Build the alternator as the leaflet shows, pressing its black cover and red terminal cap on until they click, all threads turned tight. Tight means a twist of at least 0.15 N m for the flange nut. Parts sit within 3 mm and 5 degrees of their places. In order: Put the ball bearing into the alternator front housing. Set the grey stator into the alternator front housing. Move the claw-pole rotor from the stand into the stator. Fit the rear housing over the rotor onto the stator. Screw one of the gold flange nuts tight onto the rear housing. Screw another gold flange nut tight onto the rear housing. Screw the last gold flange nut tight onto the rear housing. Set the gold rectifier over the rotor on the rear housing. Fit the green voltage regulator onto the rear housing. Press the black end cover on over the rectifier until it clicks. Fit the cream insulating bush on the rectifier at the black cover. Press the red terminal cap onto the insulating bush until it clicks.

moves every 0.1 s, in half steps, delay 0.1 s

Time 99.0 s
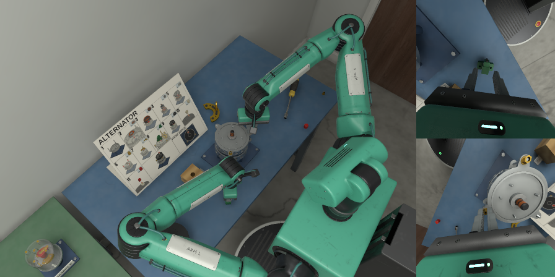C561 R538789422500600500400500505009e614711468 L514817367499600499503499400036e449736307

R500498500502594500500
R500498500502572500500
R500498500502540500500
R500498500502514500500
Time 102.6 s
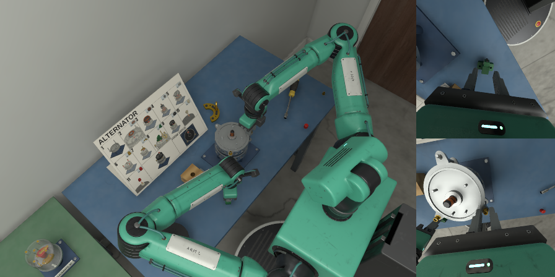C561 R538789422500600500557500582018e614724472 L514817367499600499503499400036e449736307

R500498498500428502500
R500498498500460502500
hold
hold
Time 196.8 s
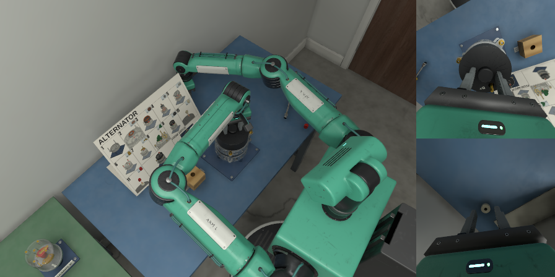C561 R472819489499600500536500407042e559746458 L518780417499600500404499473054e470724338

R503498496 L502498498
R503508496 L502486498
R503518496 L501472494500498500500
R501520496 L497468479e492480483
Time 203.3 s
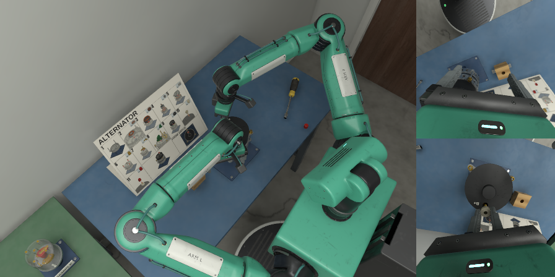C561 R512770424499600499469499405022e596706464 L511773377500600500404500473110e452720306

R501522496
R502518498
R502510498
R501506496
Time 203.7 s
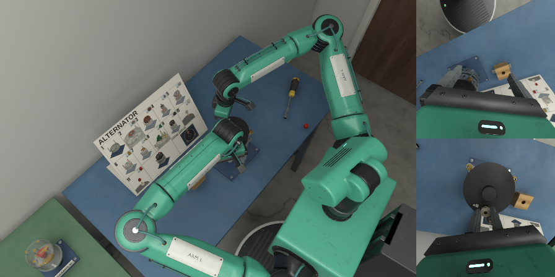C561 R512774424499600499469499405022e595708465 L511773377500600500404500473110e452720306

R501506496
R501506496
hold
R500502498
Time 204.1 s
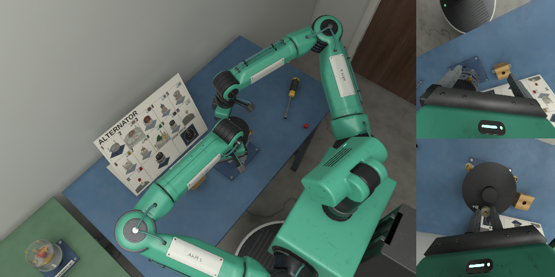C561 R512775424498600499469499405022e595709465 L511773377500600500404500473110e452720306

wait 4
R500504498
R500506498
R500510498
R500514498
R500518498
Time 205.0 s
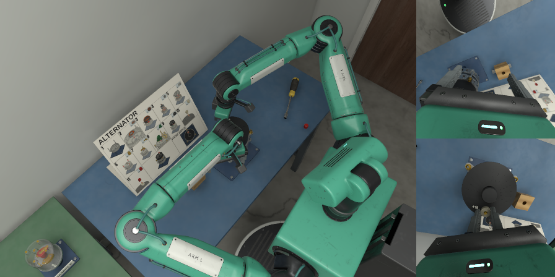C561 R512776424498600499469499405022e595709465 L511773377500600500404500473110e452720306

R502522498
R502520498
R502518498
R502520498
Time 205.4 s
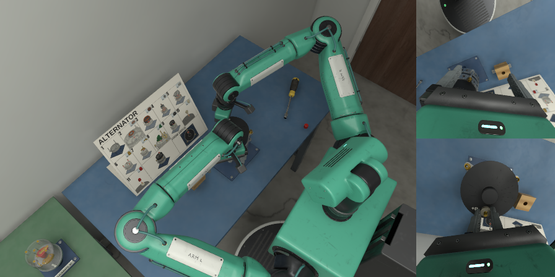C561 R512778424498600500469499405022e595710466 L511773377500600500404500473110e452720306

R502522498
hold
R502520498
R502514498
R502506498e494498497
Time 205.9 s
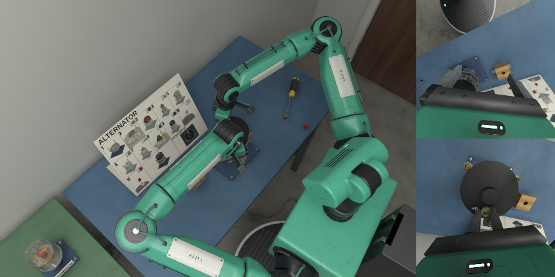C561 R512778424498600500468499405022e594710466 L511773377500600500404500473110e452720306

R502504498
hold
hold
R502504498500500498520
hold
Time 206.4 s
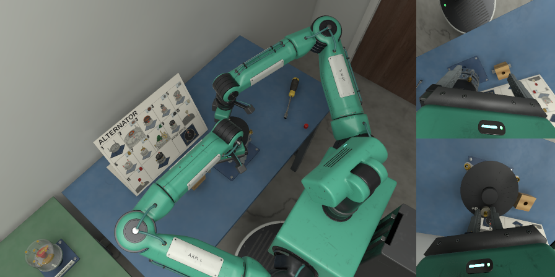C561 R512778424498600500468499405022e595710465 L511773377500600500404500473110e452720305

hold
hold
R503494496
R504482499500500502500
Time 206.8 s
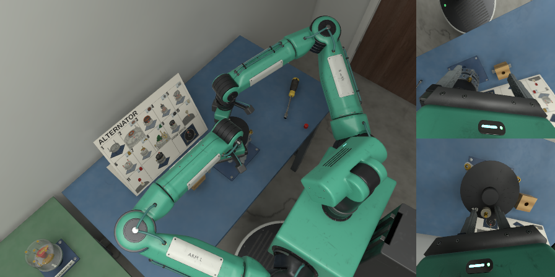C561 R512779424499600500468500405042e594710465 L511773377500600500404500473110e452720306

R510468501
R533460506
R559462514500500500492
R582472521
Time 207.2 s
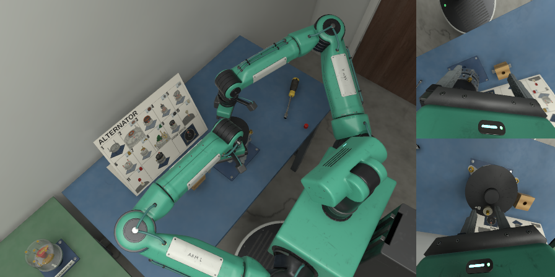C561 R515773425498600500468499405042e599709466 L511773377500600500404500473110e452720306

R596484525e597514513
R602496526
R602506526
R600518525
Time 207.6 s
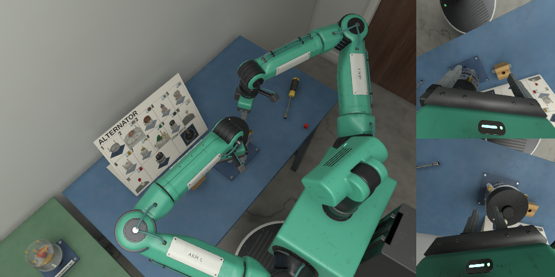C561 R534770430498600499468499405034e620712468 L511773377500600500404500473110e452720306

R598526525
R598532525
R596536525
R592542522500498498500
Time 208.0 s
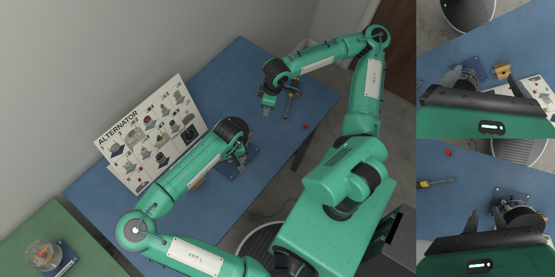C561 R555775436498600499468499405034e643725468 L511773377500600500404500473110e452720305

R590548522
R586554522502500498500
R584556521
R580560521
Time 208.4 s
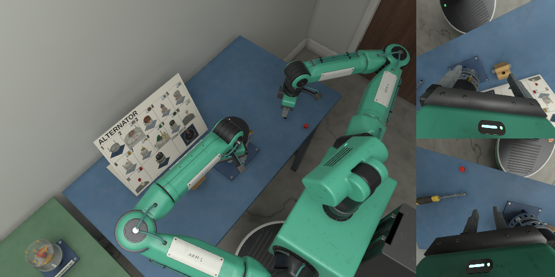C561 R575786441498600500469499405034e665743461 L511773377500600500404500473110e452720305

R578564520500500498500e581580434
R574570518e574568429
R569572515e570548427
R561572512e557530433
